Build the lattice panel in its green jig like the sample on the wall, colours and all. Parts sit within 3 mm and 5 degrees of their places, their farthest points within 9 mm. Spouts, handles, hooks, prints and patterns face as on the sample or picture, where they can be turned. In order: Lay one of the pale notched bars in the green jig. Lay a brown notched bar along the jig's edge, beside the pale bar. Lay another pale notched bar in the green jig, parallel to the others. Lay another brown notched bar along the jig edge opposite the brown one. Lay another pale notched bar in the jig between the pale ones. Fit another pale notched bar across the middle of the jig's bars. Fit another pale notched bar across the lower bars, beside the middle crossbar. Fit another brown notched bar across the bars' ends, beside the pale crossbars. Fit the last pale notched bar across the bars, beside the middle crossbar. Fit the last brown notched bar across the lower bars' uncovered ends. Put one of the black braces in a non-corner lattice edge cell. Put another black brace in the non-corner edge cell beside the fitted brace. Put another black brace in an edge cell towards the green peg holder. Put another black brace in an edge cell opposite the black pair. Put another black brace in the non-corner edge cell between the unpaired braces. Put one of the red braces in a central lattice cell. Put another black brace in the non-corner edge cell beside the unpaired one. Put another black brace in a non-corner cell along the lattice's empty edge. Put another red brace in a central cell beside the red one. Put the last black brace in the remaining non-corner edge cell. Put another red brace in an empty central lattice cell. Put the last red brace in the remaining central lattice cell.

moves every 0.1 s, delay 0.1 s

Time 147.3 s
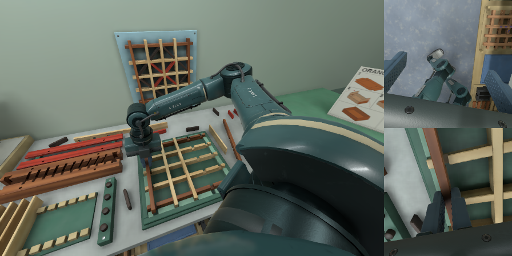C538 R455613337493600497594508533011e530538354 L383590200500600500489500599110e407542129 E450538

R500507500
R500505500
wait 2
R501502500
R501501500
R503501501
R504501502
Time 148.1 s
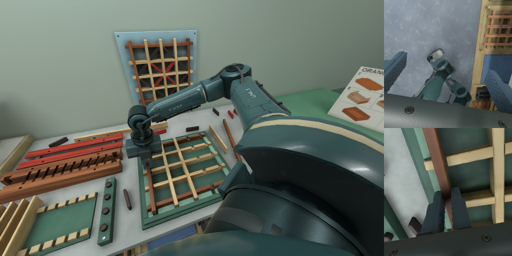C538 R455614337493600497594508533011e530538354 L383590200500600500489500599110e407542129 E450538

R506501502
R506501502
hold
R504502501
R502504501
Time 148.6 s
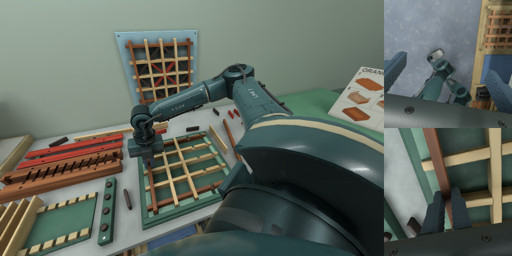C538 R456614338492600497594509532011e532539354 L383590200500600500489500599110e407542129 E450538

R500506500501500498500
R499508500502500497500
R498508499501500495500
R498507500501500495500
R499507500501500496500
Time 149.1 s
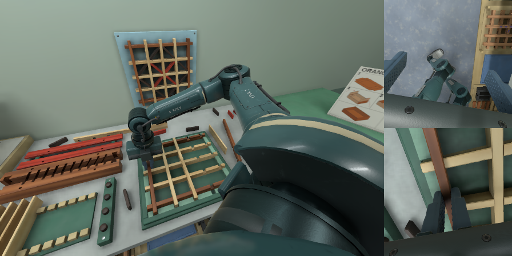C538 R456616337496600498594505533011e528539354 L383590200500600500489500599110e407542129 E450538

hold
hold
hold
R500502500500500500514
R500500500
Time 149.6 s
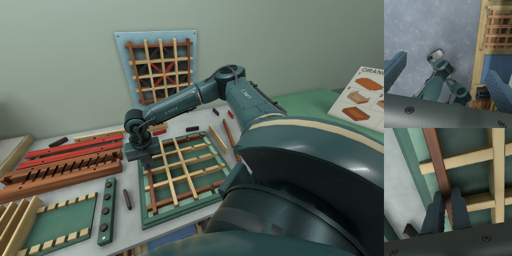C538 R456617337499600499595501533011e526539354 L383590200500600500489500599110e407542129 E450538

hold
hold
R499495500
R499490501
R500481500
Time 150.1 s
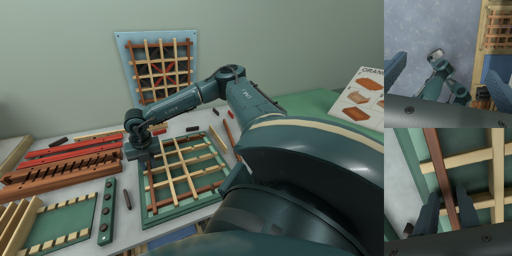C538 R456616337499600499595501533025e526539354 L383590200500600500489500599110e407542129 E450538

R501473500
R500469500
R500470501
R500478500501500499500
R500486500
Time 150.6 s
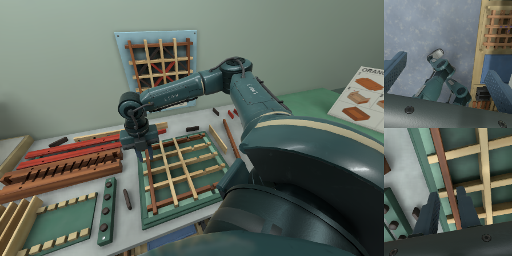C538 R456601337499600499595501533025e529534353 L383590200500600500489500599110e407542129 E450538

R500494500
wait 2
R500500500
B500500501
B502502508
B506507520
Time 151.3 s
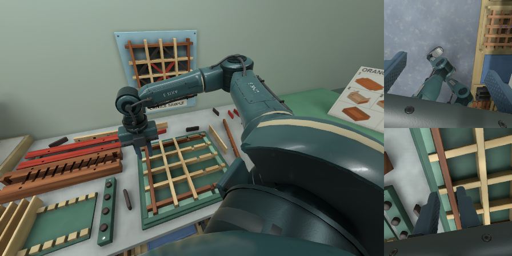C538 R456600337500600499595500533025e528533353 L383590200500600500489500599110e407542129 E450538

B512513536
B516518550
B519521562
B521524570
B523526575
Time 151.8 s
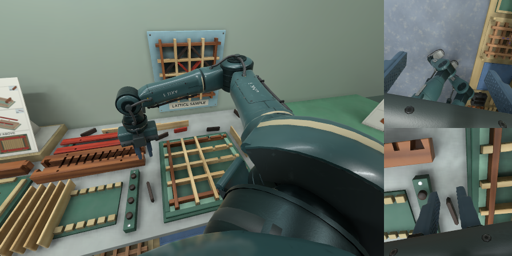C538 R456600337500600499594500533025e529533353 L383590200500600500489500599110e407542129 E450538

B523527576
B523527574
B521525569
B518521560
B515517549
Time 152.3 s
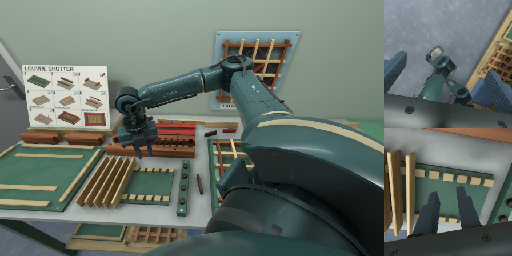C538 R456600337500600499595500533025e525533354 L383590200500600500489500599110e408542127 E450538

B511512535
B506507520
hold
hold
hold
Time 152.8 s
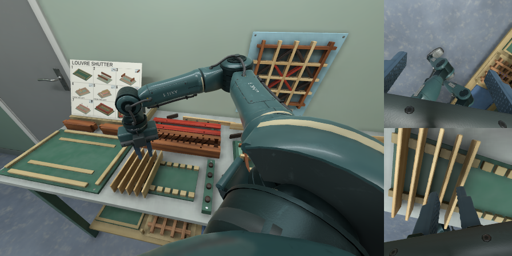C538 R456600337500600500595500533025e529533353 L383590200500600500489500599110e407542129 E450538

hold
hold
hold
hold
R504501505500498500503
R510501512500496500500
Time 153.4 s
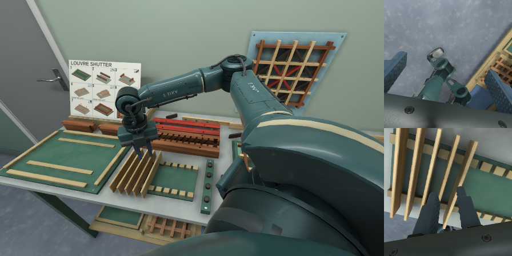C538 R456600337500600499595500533025e529533353 L383590200500600500489500599110e407542129 E450538

R520502524500492500500
R529503535500488500500
R537505545500485500500
R541505551500483500500
R543505553500481500500
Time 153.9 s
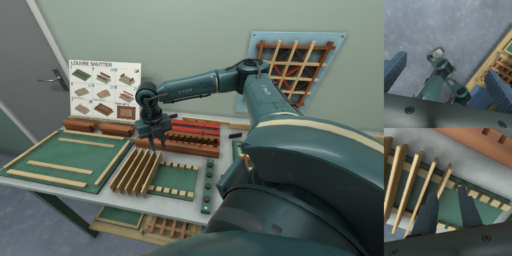C538 R470601354500600500586500550028e547536352 L383590200500600500489500599110e407542129 E450538

R544505554500481500500
R544505554500481500500e528503491
R544505554500481500500e523502492
R544505554501481500500e516503494
R544506554501481500500e510503496
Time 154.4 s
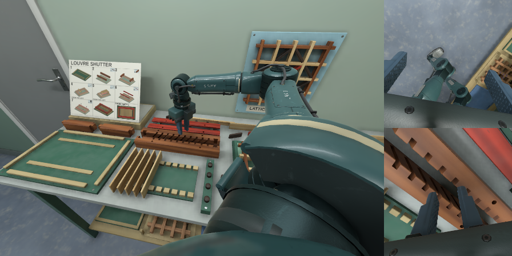C538 R493604382499600499565501576028e560539348 L383590200500600500489500599110e407542129 E450538

R544506555501481500500
R544505555501481500500
R543505554501481500500
R541505552501482500500
R534505544501484500500
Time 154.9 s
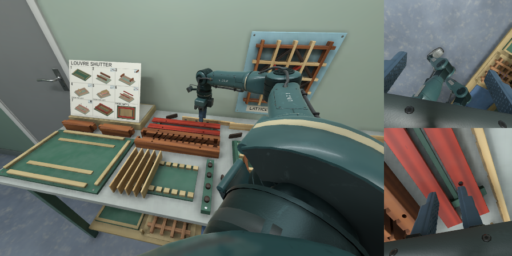C538 R514607407499600500540501592028e560540348 L383590200500600500489500599110e407542129 E450538

R526506534501488499500
R515509522500492499500
R507510511
R501507504501498500500
hold
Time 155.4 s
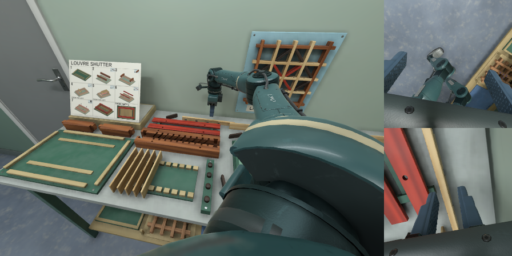C538 R527611422500600499523501597028e549543352 L383590200500600500489500599110e407542129 E450538

hold
R500500500
hold
R500500498
R499500495
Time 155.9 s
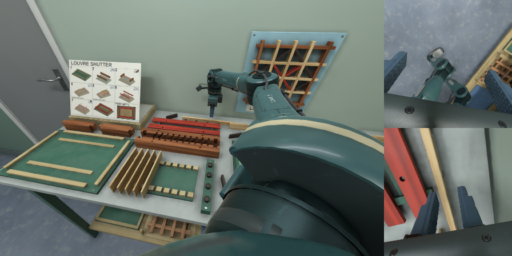C538 R527611422499600500522500598028e549543352 L383590200500600500489500599110e407542129 E450538

R499502493
R499506493
R500512496499500500500
R500516499
R499518500
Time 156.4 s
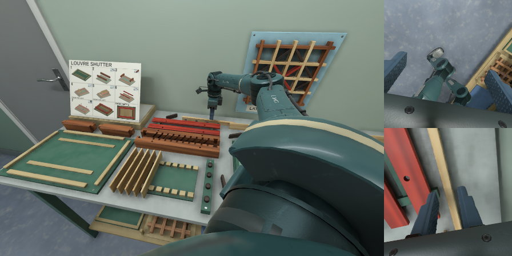C538 R526615420500600500522500598028e552544351 L383590200500600500489500599110e407542129 E450538

R499518500
R500513500
R500508500500500500472
hold
R500503501
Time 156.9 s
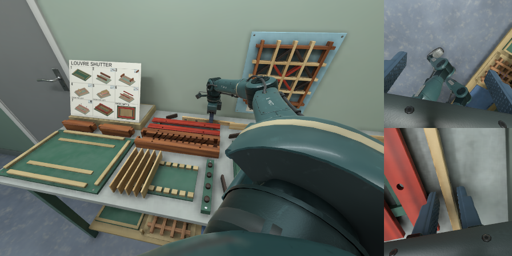C538 R526621420500600499522501598017e550547352 L383590200500600500489500599110e407542130 E450538

hold
hold
hold
hold
R500497501
R500490501
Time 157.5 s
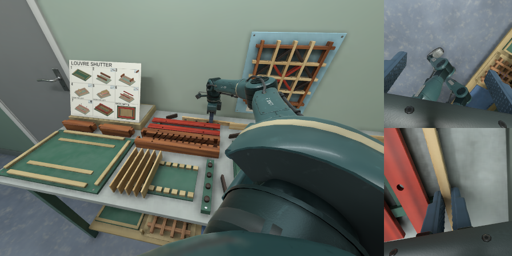C538 R526621420500600500522501597011e550546352 L383590200500600500489500599110e407542129 E450538

R500475500
R500463500
R500457500e509482498 Le499500500
R501459497
R501469487500500500500
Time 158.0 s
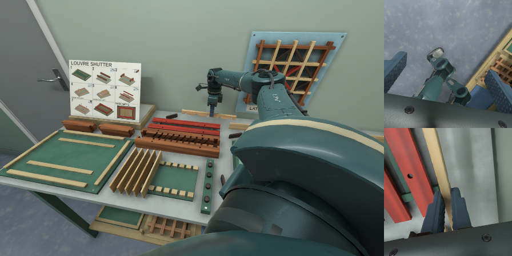C538 R526605420499600500522500597011e554540350 L383590200500600500489500599110e407542129 E450538

R502480478
R501491476
R500497480
R500500488
hold
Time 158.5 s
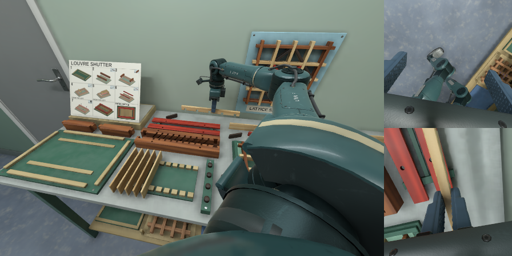C538 R526598411500600500522500597011e565539346 L383590200500600500489500599110e407542129 E450538

hold
hold
hold
B500500499
B501501494
B502502484
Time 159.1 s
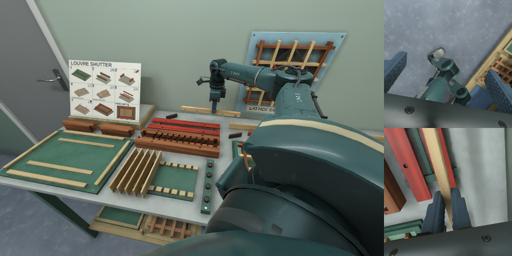C538 R527598410499600500522500598011e566539346 L383590200500600500489500599110e407542129 E450538

B504504471
R500500500 B506506459
B507508448
B508510439
B510511431
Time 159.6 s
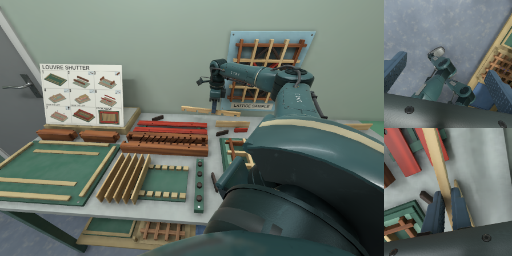C538 R527598410500600500522500597011e564539347 L383590200500600500489500599110e410542127 E450538

B511511425
B512511421
B512512419
B512512418
B511512420
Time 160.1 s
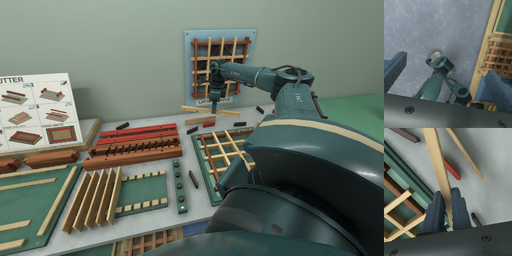C538 R527598410499600500522500597011e563539347 L383590200500600500489500599110e411542126 E450538

B511511423
B510511429
B509509436
B508508445
B507507455
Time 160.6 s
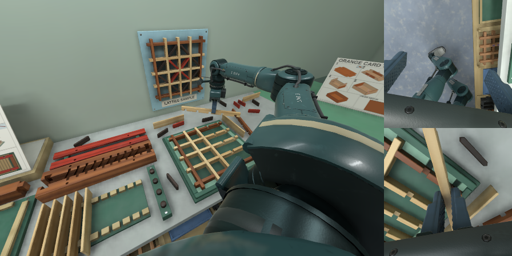C538 R527598410499600500522500597011e566539346 L383590200500600500489500599110e407542129 E450538

B505506466
B503503478
B501501490
hold
hold
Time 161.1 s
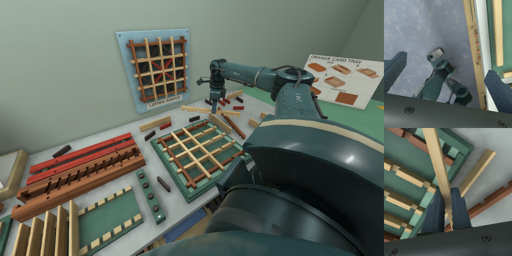C538 R527598410499600500522500597011e566539345 L383590200500600500489500599110e407542129 E450538

hold
hold
hold
R499501494500503500500
R498502487500507500500
R497505475500513500500
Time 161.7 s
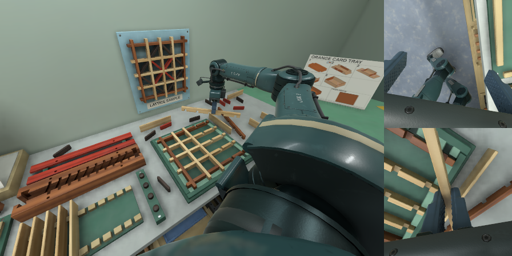C538 R526599408500600500527500596011e568540345 L383590200500600500489500599110e407542129 E450538

R495507464500519500500
R494510452500526500500
R493511444499530501500
R493512442499531501500
R493511447499529501500
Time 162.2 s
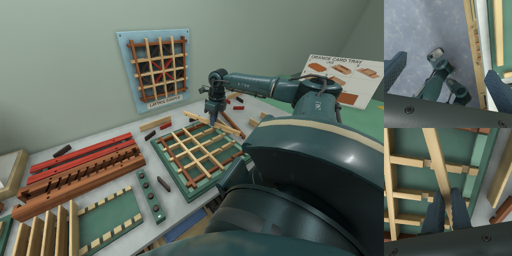C538 R523603387499600501562500579011e578542338 L383590200500600500489500599110e407542129 E450538

R494512458499523500500
R495513470499517500500
R497512483499510500500
R499510492
R500506498500501500500
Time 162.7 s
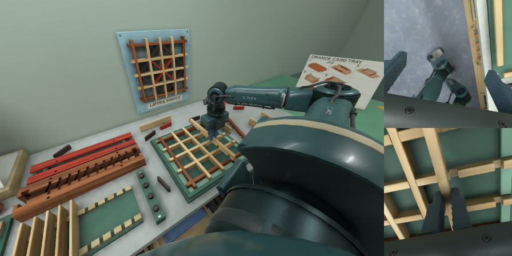C538 R521609370500600500583500555011e585544332 L383590200500600500489500599110e407542129 E450538

hold
R500500500
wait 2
R501501501499500502500
R502502502498501503500
R503504503497501504500
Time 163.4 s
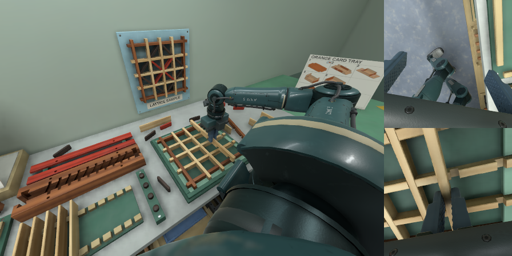C538 R521610370499600500583501555011e585544331 L383590200500600500489500599110e407542129 E450538

R503505503498500503500
R503505503499500502500
R503504502
R502504502
R502504502
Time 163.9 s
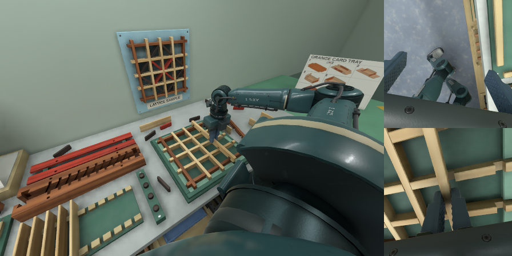C538 R523612371494600497584507554011e586544331 L383590200500600500489500599110e407542129 E450538

R502505502
R502507502
R501508501
R501508500e498504500
R500505500
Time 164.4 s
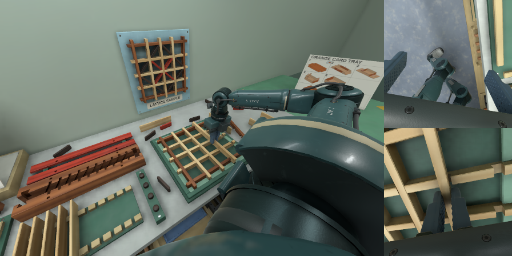C538 R523615372494600497584507554011e586544331 L383590200500600500489500599110e407542129 E450538

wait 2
R501503500
R501502501
R502502502
R504502503
R505502504
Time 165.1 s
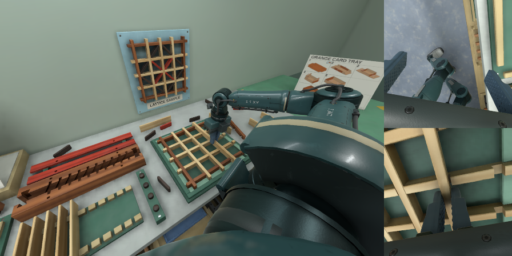C538 R524615372494600497584507554011e587545330 L383590200500600500489500599110e407542129 E450538

R506502504
R505502504
R504503503
R502504502
R500507501501500498500
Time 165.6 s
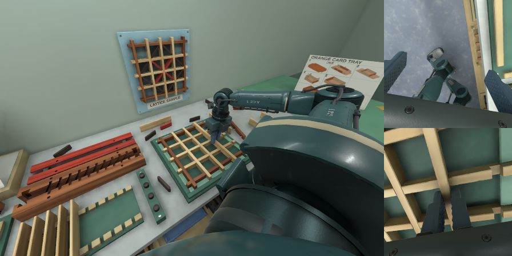C538 R524615373493600497584507555011e587545330 L383590200500600500489500599110e407542129 E450538

R499508500502500497500
R499508499502500496500
R499509499502500496500
R499511500502500497500
R500511500
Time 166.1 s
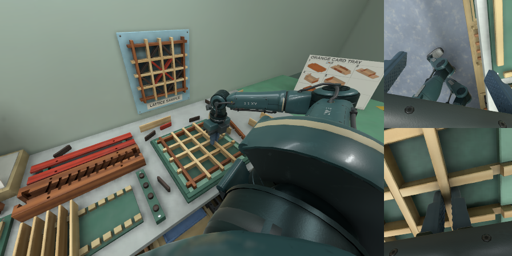C538 R524616373499600501584501555011e585545332 L383590200500600500489500599110e407542130 E450538

hold
hold
hold
R499502500500500500514
R500501500
hold
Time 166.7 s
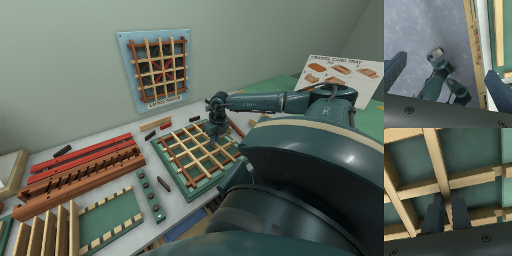C538 R524618372500600501584500555013e585545332 L383590200500600500489500599110e407542129 E450538

R500498500
R500493500
R500488501
R502481504
R506477508500501500503
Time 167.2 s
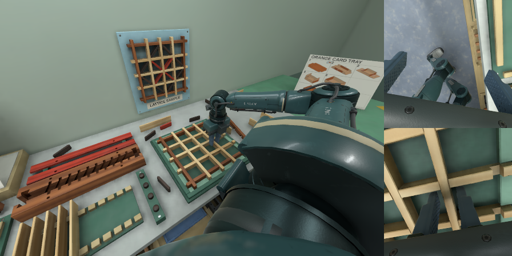C538 R524616372500600501584500555025e586545331 L383590200500600500489500599110e407542129 E450538

R514481519500504500500
R522490532500506500500
R531497545500508500500
R538500554500510499500
R541501559500510499500
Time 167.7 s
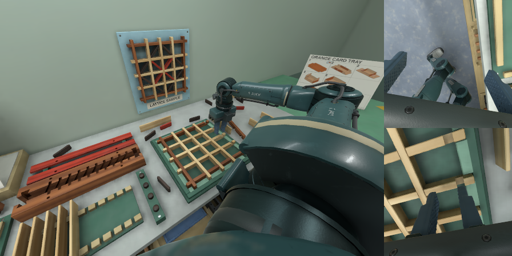C538 R533608385499600501588500548028e586544331 L383590200500600500489500599110e407542129 E450538

R541500559500510500500
R538500554500510500500
R533502546501509499500
R523508533501506499500
R514514521501503499500
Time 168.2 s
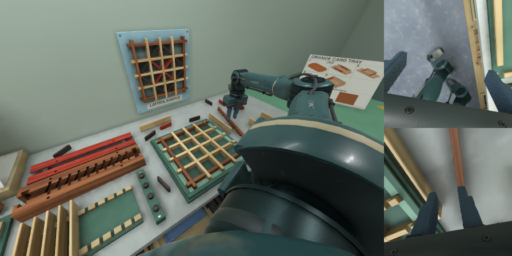C538 R553608412499600500595501532028e574542341 L383590200500600500489500599110e407542129 E450538

R507516510
R503514504
R500508500500500500500
hold
R500500500
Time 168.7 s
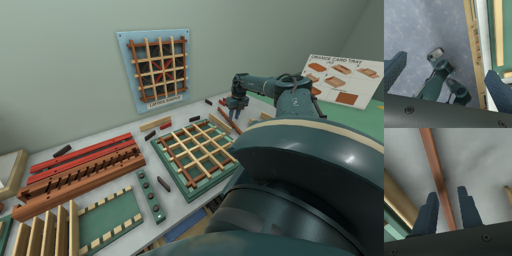C538 R557615417500600500596500529028e568544345 L383590200500600500489500599110e407542129 E450538

hold
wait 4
R499501500
hold
hold
hold
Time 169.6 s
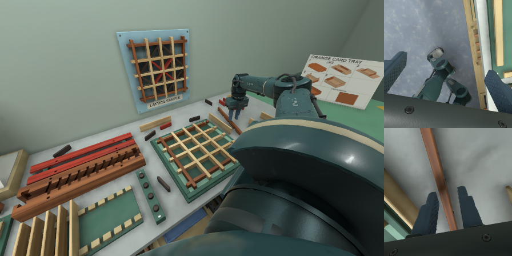C538 R556615417500600500596500529028e567544345 L383590200500600500489500599110e407542129 E450538

R498500499
R496500498
R496502497
R496505497
R498509498
R499512500
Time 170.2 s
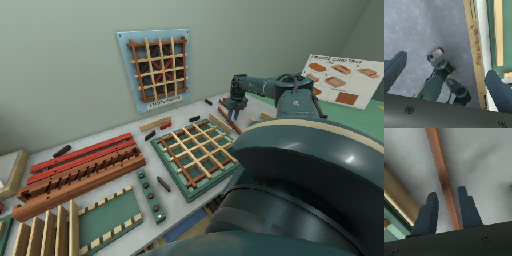C538 R555616416500600500596500529028e568544344 L383590200500600500489500599110e407542129 E450538

R500511500
R500507500500501500472
R500503500
R500501500500500500500
hold
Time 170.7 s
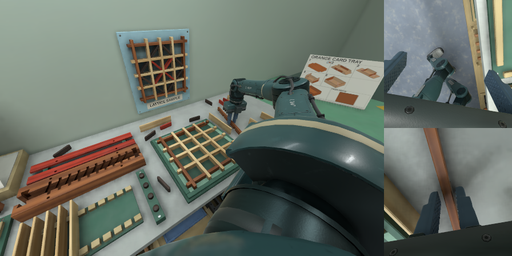C538 R555620416500600500596500528014e567545345 L383590200500600500489500599110e407542129 E450538

hold
hold
R500499500
R500496500
R500490500
R500480500
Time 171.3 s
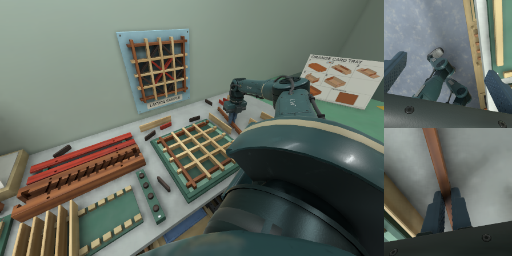C538 R555618416500600500596500529011e568544345 L383590200500600500489500599110e407542129 E450538

R499471500
R498470496500499500500
R495473491500498500500
R490483480500496500500
R484491469500493500500
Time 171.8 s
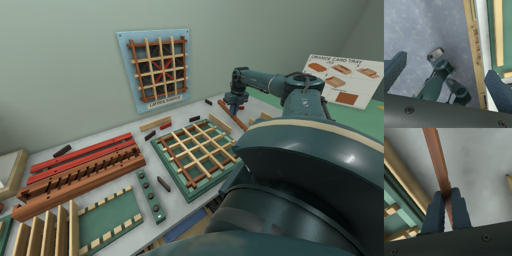C538 R552605412500600500595500531011e574542341 L383590200500600500489500599110e407542129 E450538

R478497456500490500500
R474499448500488500500
R472500445499488501500
R474501448499489501500e517505481
R479504458499491500500
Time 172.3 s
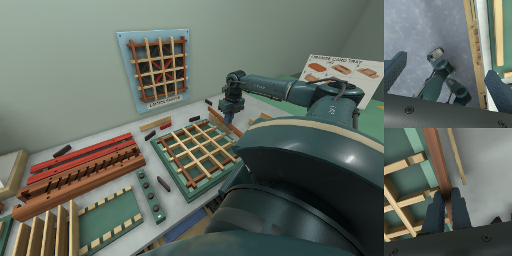C538 R540604388500600501587499549011e588543329 L383590200500600500489500599110e407542129 E450538

R484507469499493500500
R491510482
R496510492499498501500
R499506498
hold
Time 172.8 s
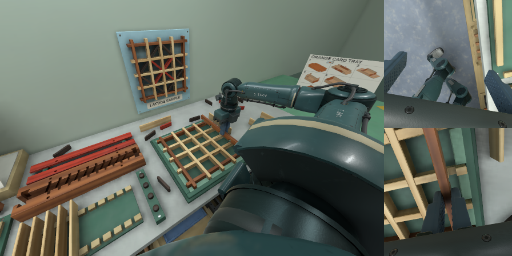C538 R536608379500600500584500555011e589544327 L383590200500600500489500599110e407542129 E450538

R500500500
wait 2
R500501501499500501500
R501503501498500503500
R501506501497500504500
R502507502497501504500
R502506502
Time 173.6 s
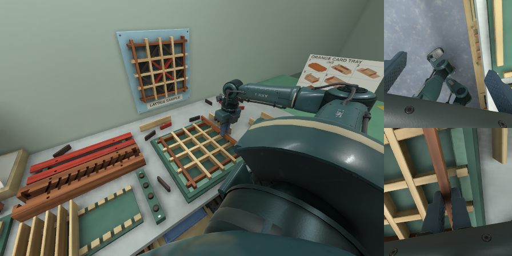C538 R536610380495600497583505555011e589544327 L383590200500600500489500599110e407542129 E450538

R503505501
R502504501
R502504501
R502505501
R502507501
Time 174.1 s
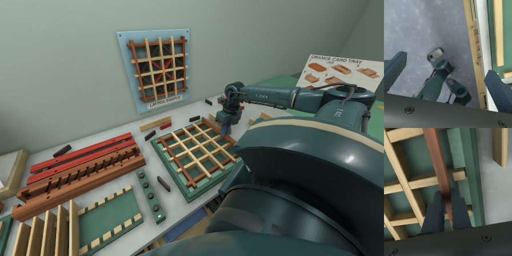C538 R537612380494600496584507554011e589544327 L383590200500600500489500599110e407542129 E450538

R501507501500500500500
R501507501
hold
hold
hold
